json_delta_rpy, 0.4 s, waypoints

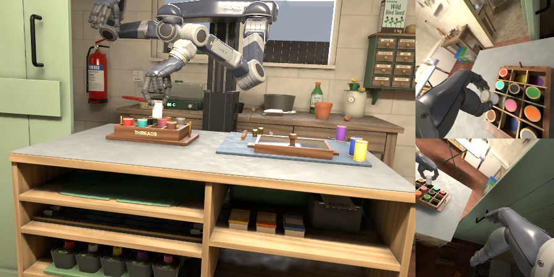R 405 -311 1279, 0 0 -100, 100 0 0, 96, tips 15 -12 123, 21 106 124, 4 106 125, -13 107 122, -28 104 102. L 649 54 1027, 0 0 -100, -82 58 0, 25, tips 15 -26 124, 24 -66 125, 7 -67 125, -10 -42 56, -22 -42 51. Base. Camera 1576 576 1115, -92 -35 -18, -36 93 5

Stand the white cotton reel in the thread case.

{"right": {"position": {"x": 0.2, "y": 0.0, "z": -0.1}, "rotation": {"roll": -0.1, "pitch": 0.1, "yaw": 0.0}, "thumb": {"thumb_x": 0.0, "thumb_y": 0.1, "thumb_z": 0.0}}, "left": {"position": {"x": -0.1, "y": 1.0, "z": -26.6}, "grip": 0.11, "thumb": {"thumb_x": 0.6, "thumb_y": -11.8, "thumb_z": -2.5}, "index": {"index_x": -0.9, "index_y": 6.2, "index_z": -1.7}, "middle": {"middle_x": -0.2, "middle_y": 5.9, "middle_z": -2.0}, "ring": {"ring_x": -0.2, "ring_y": -0.2, "ring_z": -0.1}, "little": {"little_x": 0.7, "little_y": 0.8, "little_z": 0.4}}, "base": {"forward": 0.2, "left": 0.2, "turn_left": 0.0}}
